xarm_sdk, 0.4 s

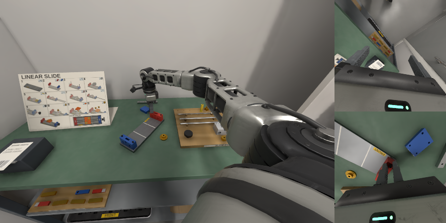R 566 -360 63, 0 0 -100, 89 -46 0, 15. L 420 262 301, 0 0 -100, 0 100 0, 110. Base. Head -43 36. Camera 104 -60 445, 59 -55 -59, -68 -73 0
right.set_servo_cartesian([566.0, -359.8, 63.2, -179.8, -0.2, 62.9])
right.set_gripper_position(115)
left.set_servo_cartesian([420.1, 261.6, 301.2, -180.0, 0.0, -179.9])
left.set_gripper_position(850)
base.move(0.0, 0.0, 0.0)
head.move(-42.9, 36.0)

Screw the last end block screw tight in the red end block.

right.set_servo_cartesian([565.6, -359.7, 63.4, -179.9, -0.2, 111.5])
left.set_servo_cartesian([420.1, 261.7, 301.1, -180.0, 0.0, -179.9])
base.move(-0.1, 0.0, 0.0)
